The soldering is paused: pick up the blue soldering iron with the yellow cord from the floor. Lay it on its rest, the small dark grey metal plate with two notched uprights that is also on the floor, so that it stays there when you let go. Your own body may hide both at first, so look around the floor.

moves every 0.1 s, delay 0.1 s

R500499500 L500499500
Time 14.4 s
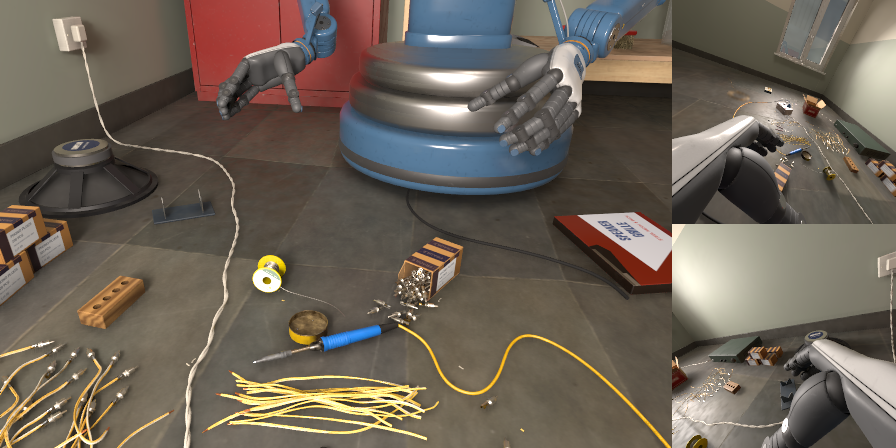C527 R460565519498558418400498501136t521485675i530648677m506649678r482650673l460647646e474463651 L568554460418557497497500600137t521515675i530352677m506351678r482350673l460353646e691490568

Ri499500500m500497500
Ri497500500m500473498r500485502l500497502
Ri494500500m501438479r501441491l502469509
Ri493500499m502424446r502417458l509424494
Rm503446439r503430425l510414454
Rm502478458r502469435l506446436
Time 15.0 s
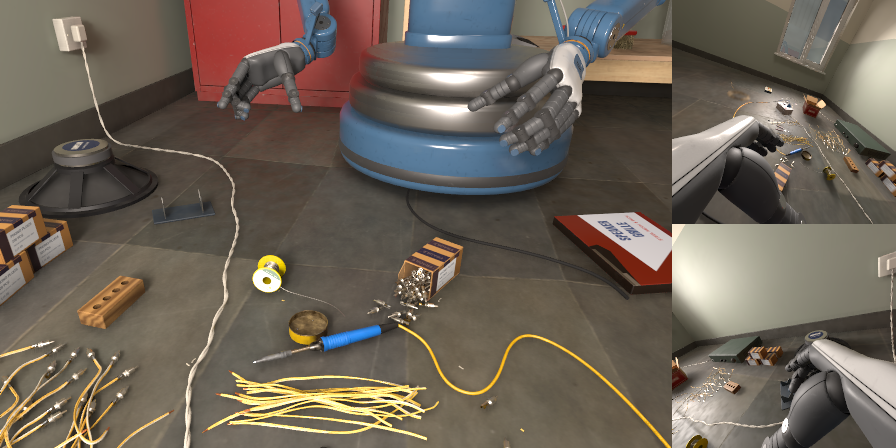C527 R460565519498558418400498501104t521484675i523646677m507573639r484573646l466587649e474463651 L568554460418557497497500600137t521515675i530352677m506351678r482350673l460353646e691490568

Rl501487452
Rm500498491r501500491l499502479
Ri500501500m500499493r501500497l501502491
R502500495501498502500t500503501i500498500m500500495
R505501488502496505500t500507501i500494500
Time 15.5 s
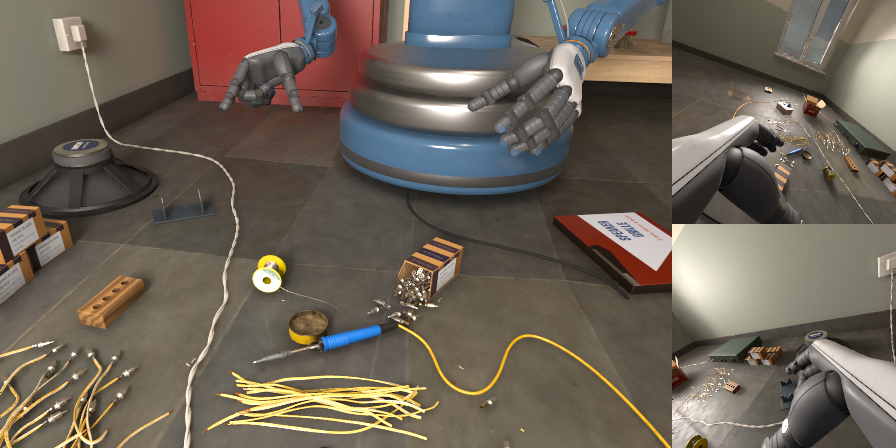C527 R460565519498558419400498501097t521484675i522644678m509561606r486557594l469556586e474463651 L568554460418557497497500600137t521515675i530352677m506351678r482350673l460353646e691490568

R508501479503493507500t500510501i500491500
R511502473504490509500t500511501i500491500
R512503469505488511500t500510500i500491500
R512503468505488512500t499510500i499490500
R513503467505488512500t500510500i500489500
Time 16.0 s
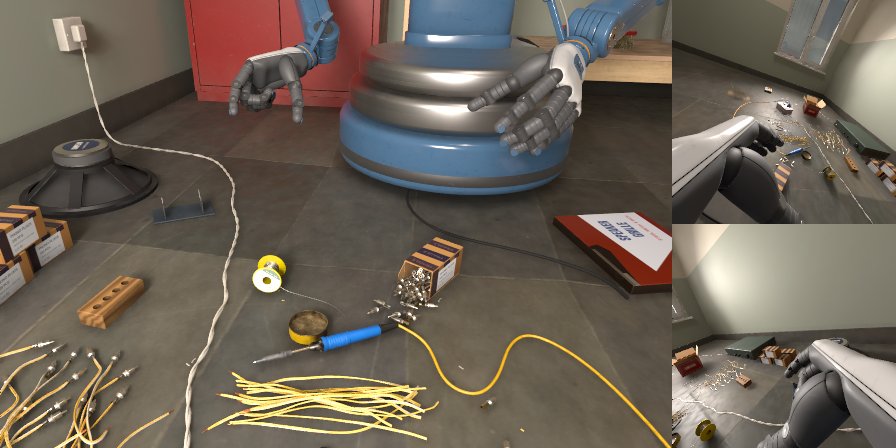C527 R465567506501564423403482484074t522500677i522629678m509562605r486557594l470556585e472470642 L568554460418557497497500600137t521515675i530352677m506351678r482350673l460353646e691490568

R513503467505487511500t500510500i500489500
R513502467505487511500t500511500i500490500
R513502467505488512500t500510500i500490500
R514503467505488512500t500510500i500489500e490511475
R513502467505487511500t500510500i500489500e489509474
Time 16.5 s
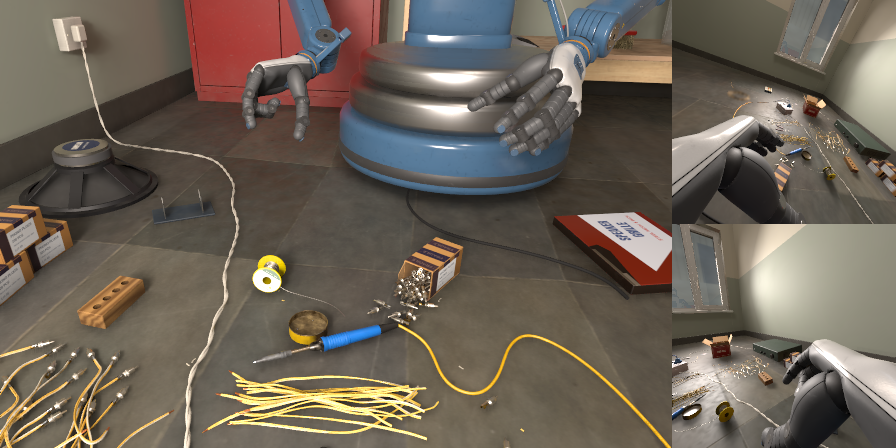C527 R472570489502571430416464461050t521516677i522612678m509562605r486557594l470556585e468477629 L568554460418557497497500600137t521515675i530352677m506351678r482350673l460353646e691490568

R513502467505487511500t500510500i500489500e491509475
R514503467505488511500t500510500i500495500e493509474
R514503467505488511500t500510500i500494500
R513502467505487511500t500500499i500497500
R513502467505487511500t501508498i501487497m500500498r500501498l500500498
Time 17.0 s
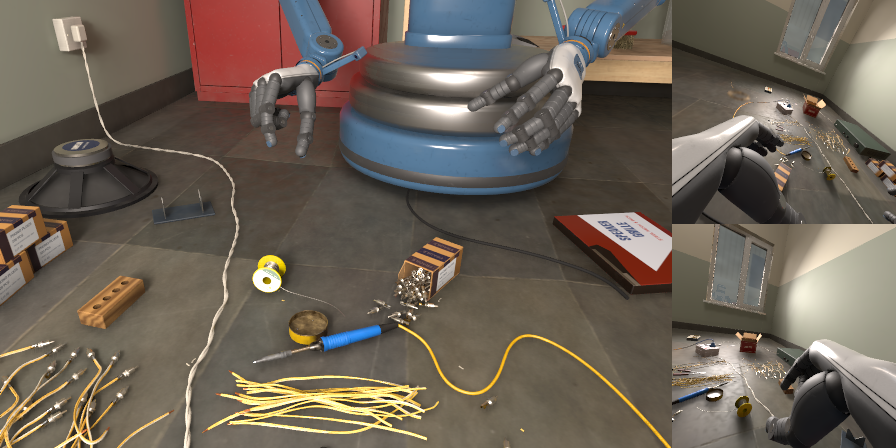C527 R480572471501578437436452439028t521531677i522600678m509562605r486557594l470556585e465482615 L568554460418557497497500600137t521515675i530352677m506351678r482350673l460353646e691490568

R514502467505488511500t500501500i499498500m500500501r499500500l500499500
R514503467505488512500t500503500m500500501r500500501l500500501
R515503467505487512500t500501501r500500501
R514502467505487511500t500509499i501491498m500500498r500501499l501500499
R514502468505488511500t501518496i502481495m500499495r500500496l501500496
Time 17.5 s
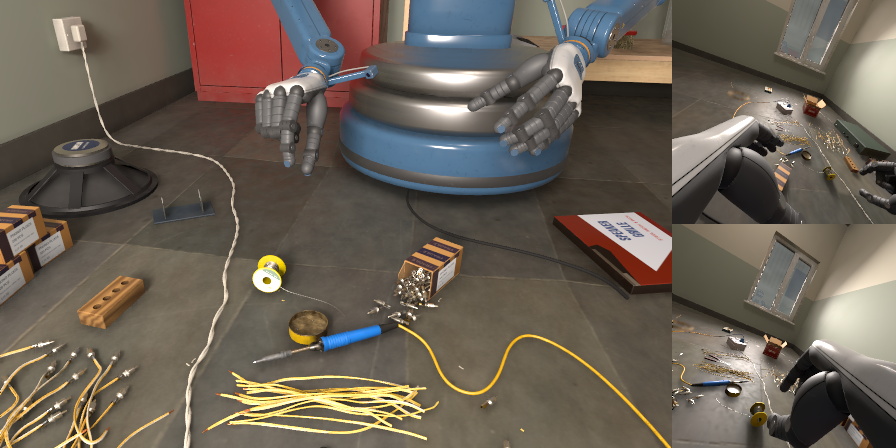C527 R487575453496583445464447423024t522534676i521597678m509562605r486557594l470556585e462487598 L568554460418557497497500600137t521515675i530352677m506351678r482350673l460353646e691490568

R514503467505488511500t499500500i500502500m500500501r500500501l501500500
R515503466506488511500r500500502l500500501
R515503465506488511500m500501503l500500502
R516504464505487511500t500496501
R517507462506488512500i499501500
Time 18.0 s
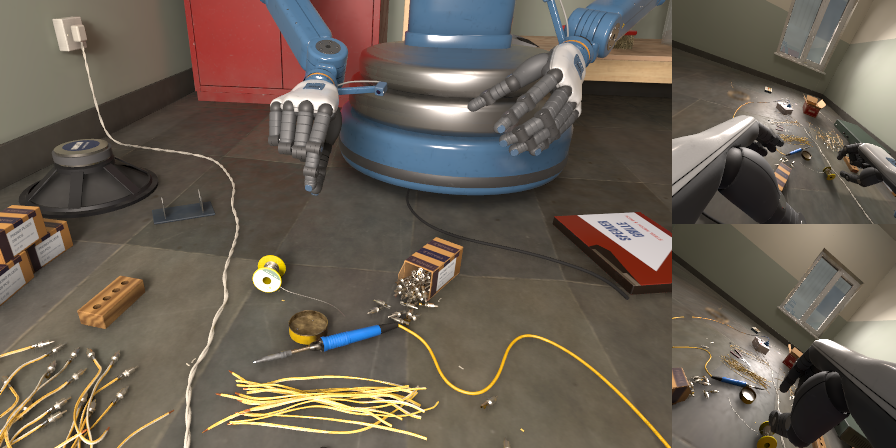C527 R494578435489587452494451413021t521537676i522596678m509562606r486557594l470556584e460488578 L568554460418557497497500600137t521515675i530352677m506351678r482350673l460353646e691490568

R518508460506488512500
R520509457506488511500
R520511455506489511500
R520512455506491510500
R519513458506492509500
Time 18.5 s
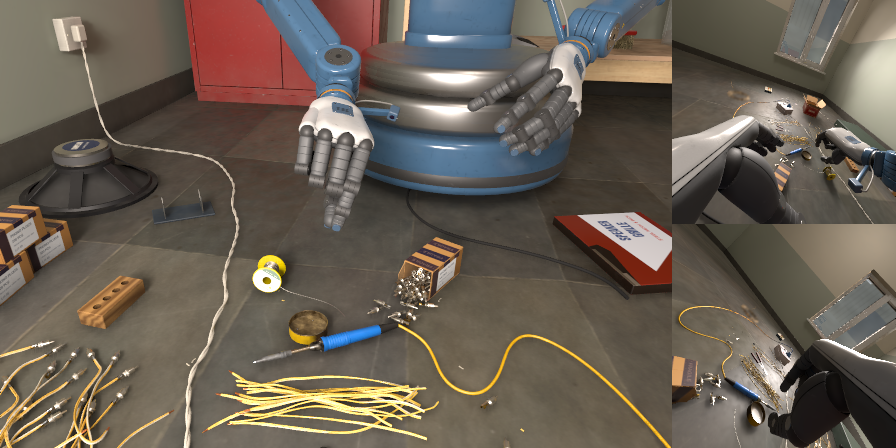C527 R503584412479588457523462410023t521535677i521597678m509562605r486557594l470556584e464487547 L568554460418557497497500600137t521515675i530352677m506351678r482350673l460353646e691490568

R517512463505494507500
R515511469504496506500
R512509477503497504500
R509506483502498502500
R505503490501499501500
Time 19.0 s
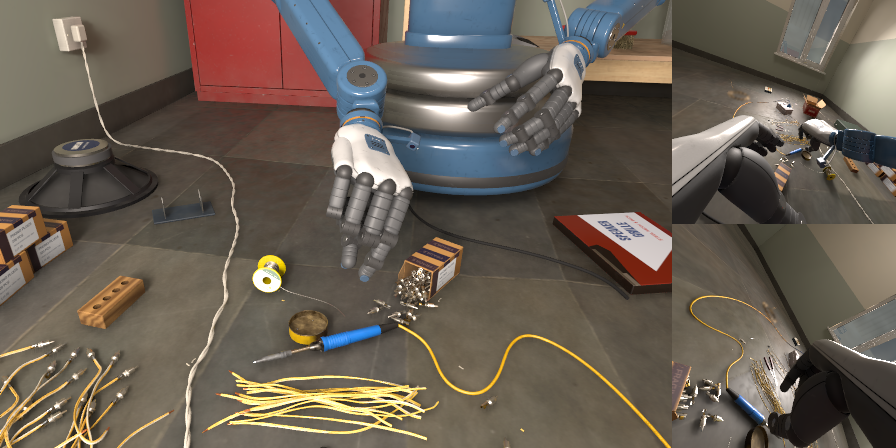C527 R510591395471588462535473410023t521535677i521597678m509562605r486557594l470556584e475484527 L568554460418557497497500600137t521515675i530352677m506351678r482350673l460353646e691490568

hold
hold
R499499501
hold
hold
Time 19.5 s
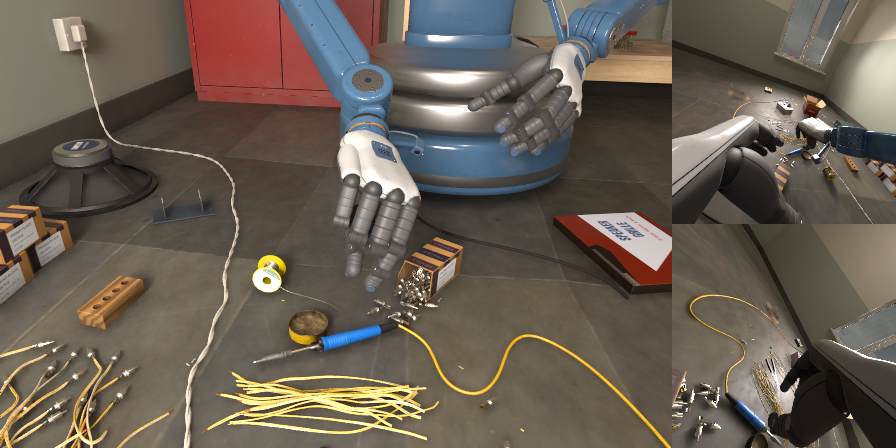C527 R511592393471588462536473410023t521535677i521597678m509562605r486557594l470556584e477484525 L568554460418557497497500600137t521515675i530352677m506351678r482350673l460353646e691490568

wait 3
R500499501 L500500500
R500503501e503507502 L500504500e500505499
R500509500e503513501 L500509501e500511499
R500512500e501514500 L500511501e500513500
R500505499e500508499 L500507500e500508499
R500500500 L500501500
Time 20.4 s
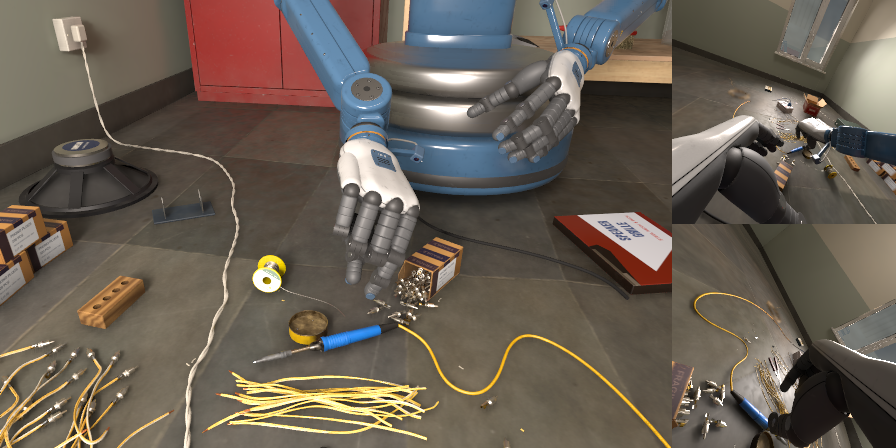C527 R511596393471588462536474410023t521535677i521597678m509562605r486557594l470556584e477489526 L568558460418557498497500600137t521515675i530352677m506351678r482350673l460353646e691494568

hold
hold
hold
R499507497502500502500t500501500
R499516494504500504500t500505500i500497500
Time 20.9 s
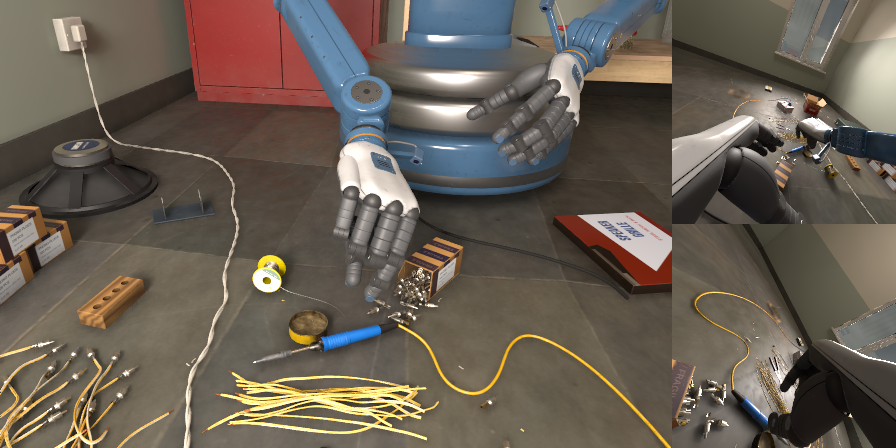C527 R510597393470588463536475410023t521536677i521597678m509562605r486557594l470556584e478488525 L568558460418557497497500600137t521515675i530352677m506351678r482350673l460353646e691494568

R499522491506500504500t500506500i500496500
R498524491508500504500i500496500
R497522492508500503500t500503499i500497499r500500499
R497519494507500502500t501510497i501490497m500500497r500500496l500500497
R497514496505500500500t500499500i499501500m499500500r499500500l501500500
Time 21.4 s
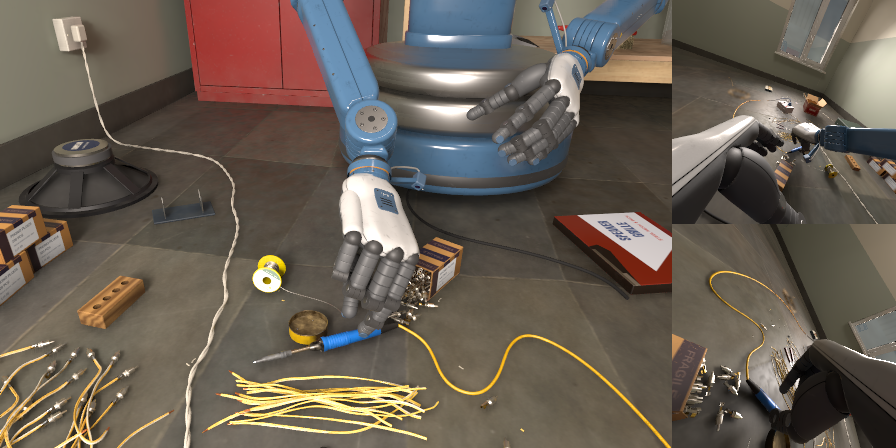C527 R508610389464590475537489408011t521544676i522590677m509562604r486557593l470556584e493484510 L568558460418557497497500600137t521515675i530352677m506351678r482350673l460353646e691494568

R498509498504500500500t500504499i500496499m500500499r500500499l500500499
R498504500t501509498i501491498m500500496r500501497l500501497
R499500500t502516496i503484496r500500496l501501496
Rt501512497i502489497m500500495r500500496l501501496
R501498500t499487503i498511503m500500503r500500503l500500502
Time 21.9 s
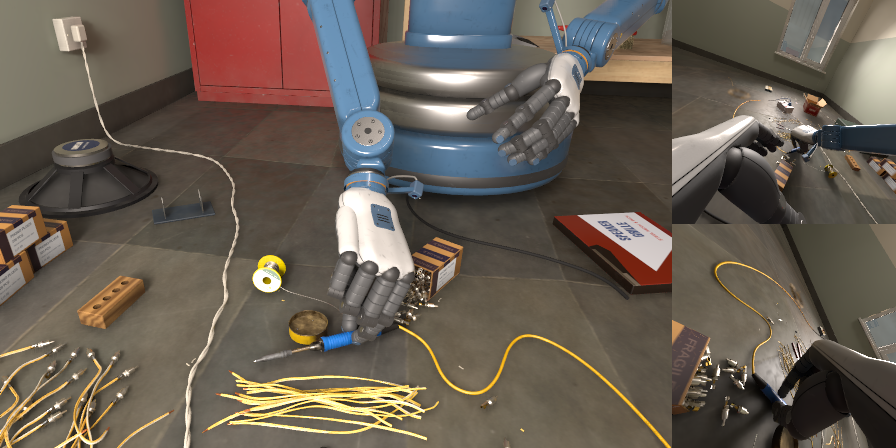C527 R507613388464591478537492408000t523553674i524581675m509562599r486557589l470557580e498483506 L568558460418557497497500600137t521515675i530352677m506351678r482350673l460353646e691494568

Rt498484504i497514504m500500503r500500503
Rt499483504i497514504
R500498500t500496501i499503501m500500503r500500503l500500502
Rt500502499i500498499
Rt500504499l501499502
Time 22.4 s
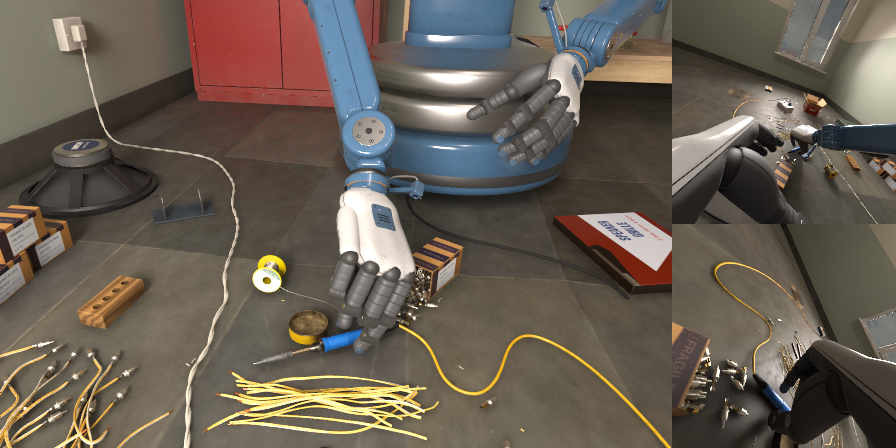C527 R507613388464591478537492408017t521539677i521593679m509561604r486557593l469556583e498483506 L568558460418557497497500600137t521515675i530352677m506351678r482350673l460353646e691494568

hold
Ri500499500
hold
R500499501
R500501502
R500502502
R500498501
hold
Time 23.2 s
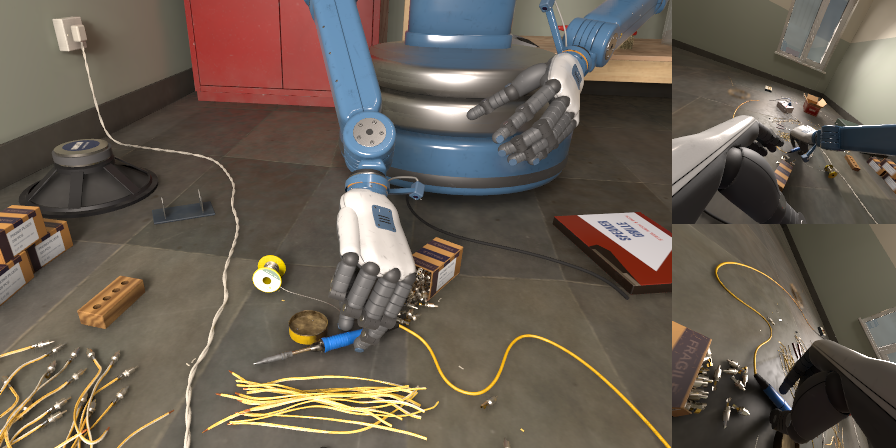C527 R508614388464591478537492408014t520541677i522592678m509561605r486557594l470555585e499483506 L569558460418557497497500600137t521515675i530352677m506351678r482350673l460353646e691494568

hold
hold
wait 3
R499498501
Rt501502500i500498500
Rt500505500i500495500
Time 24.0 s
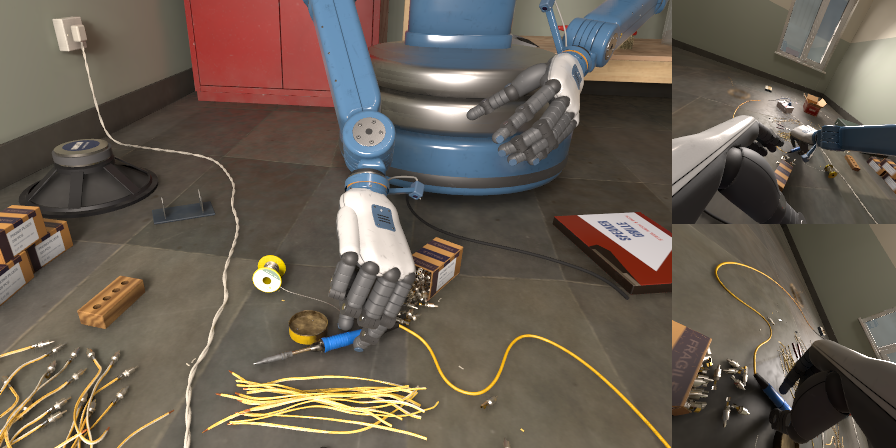C527 R507613388464591478537492408014t521541677i522592678m509561605r486557594l470555585e498483506 L568558460418557497497500600137t521515675i530352677m506351678r482350673l460353646e691494568

Rt500505500i500494500
Rt500505500i500494500
Rt500504500i501494500
Rt500504500i501494500
Rt500504500i501494500
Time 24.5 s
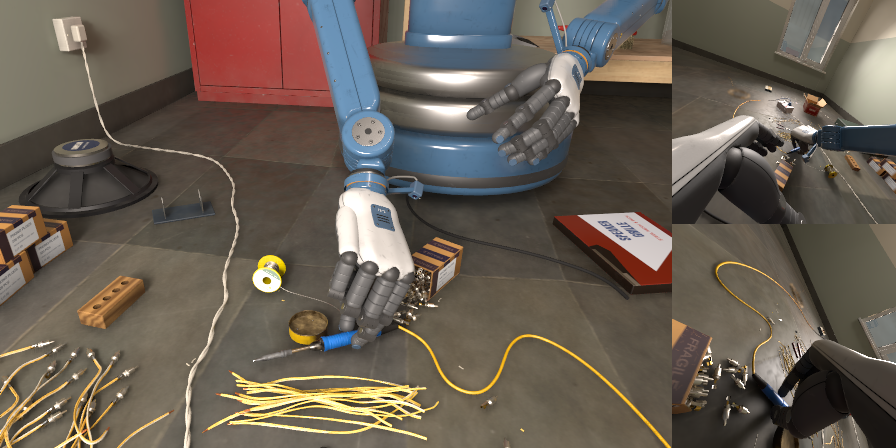C527 R507613388464591478537492408003t521548677i522583679m509562605r486557594l470555585e498483506 L568558460418557497497500600137t521515675i530352677m506351678r482350673l460353646e691494568

Rt500501499i500498499
R500499501t501506498i501493497m500500499r500500498l500500499
Rt501512496i502488495m500500496r500500496l501500496
Rt501516495i502485495m500500495r500500496
Rt501512497i502489497m500500495r500500496l501501496
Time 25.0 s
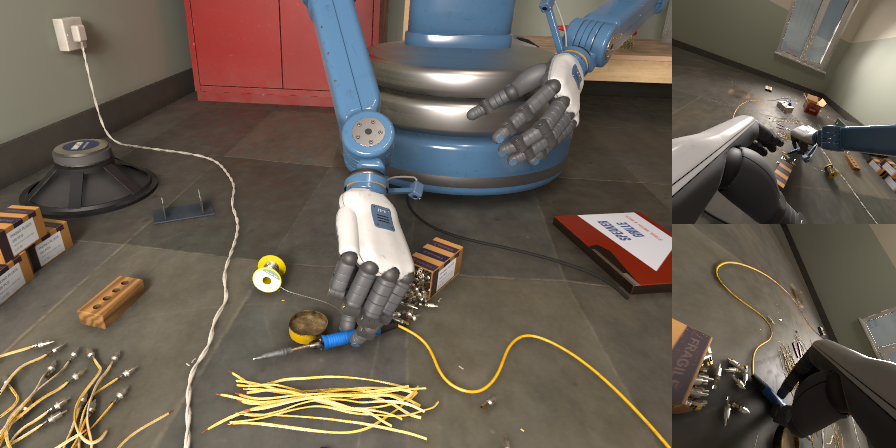C527 R507613388464591478537492408000t521549676i523580678m509562602r486557591l470556582e498483506 L568558460418557498497500600137t521515675i530352677m506351678r482350673l460353646e691494568

Rt501506499i501494499m500500495r500500496l501501496
Rt501505499i501495499m500500496r500500496l500501497
Rr499501497
Rt501504499i501496499r499501499
Rt500502500i500499500m500500501r500500501l500500501
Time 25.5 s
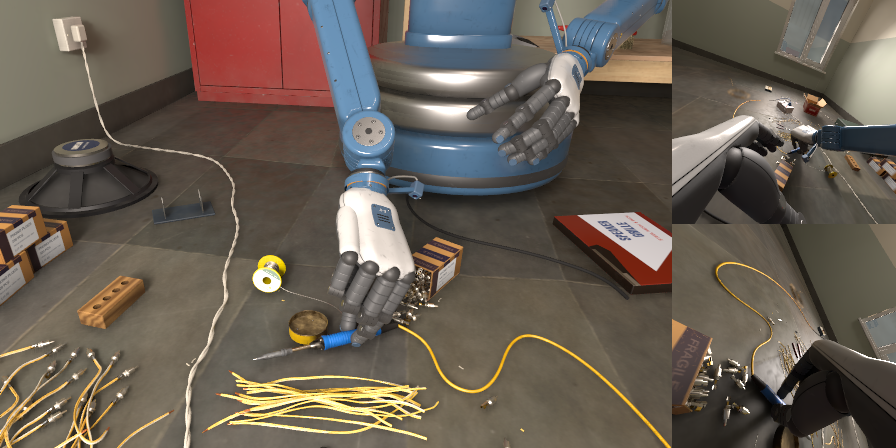C527 R507613388464591478537492408001t521549677i523581678m509562596r486557586l470557577e498483506 L568558460418557497497500600137t521515675i530352677m506351678r482350673l460353646e691494568

Rt500499500i499500500l501500501
Ri500501500
Rt500499500
Rt500499500i500501500
Rt500497500i499503500
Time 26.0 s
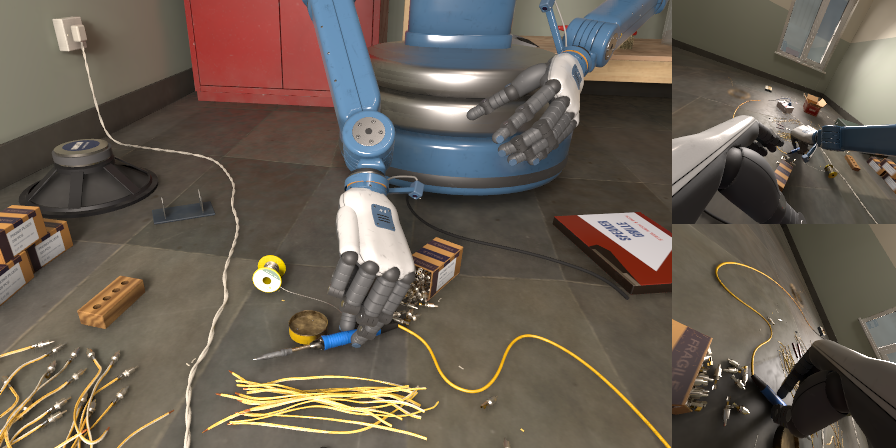C527 R507613388464591478537492408003t521548677i523582679m509562597r486557587l470557578e498483506 L568558460418557497497500600137t521515675i530352677m506351678r482350673l460353646e691494568

Rt501492500i499509499m500500502r500500502l500499502
Ri499510499m500500503r500500503l500499503
Rt500496500i499506500m499500503l500498504
Rt500498500i499501500m499500503r500500503l500500502
R500500500m499500503r500500503l500500503
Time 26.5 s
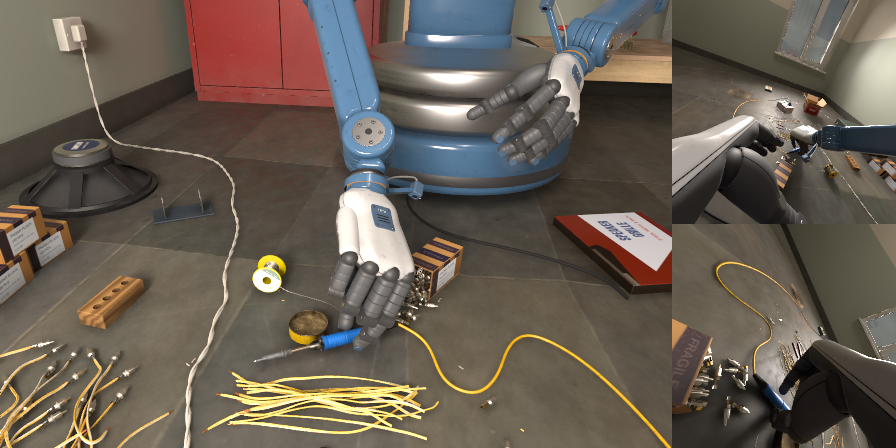C527 R507613388464591478537492408014t521541677i522592678m509562601r486557590l470555582e498483506 L568558460418557497497500600137t521515675i530352677m506351678r482350673l460353646e691494568

R500502500t500502500i500498500m500500504r499500503
Rt501505500i501495500
hold
Ri501495500m499500501
R498501502t503506500i500495500m500500501
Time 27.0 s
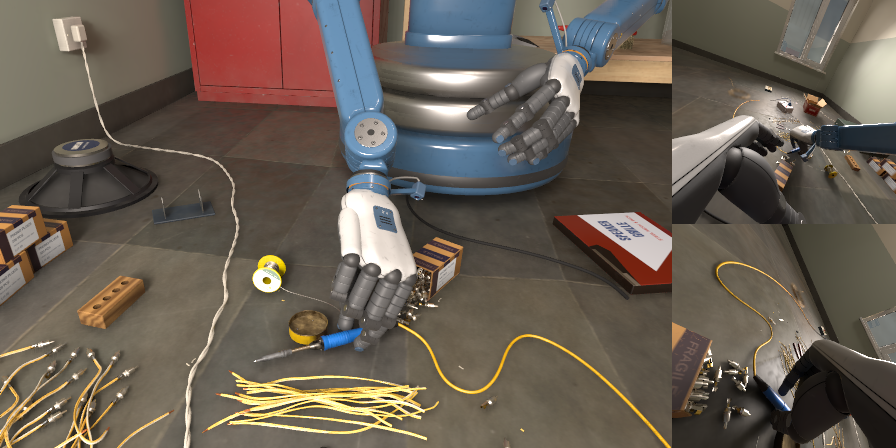C527 R508614388464591479537493407011t519542677i523587678m509562605r486557593l469556584e501482505 L568558460418557497497500600137t521515675i530352677m506351678r482350673l460353646e691494568

Rt503505500i500495500
Rt503505500i500495500
Rt503505500i500495500
Rt503502500i500497499
Rt504508498i501492497m500500497r500500498l501500498
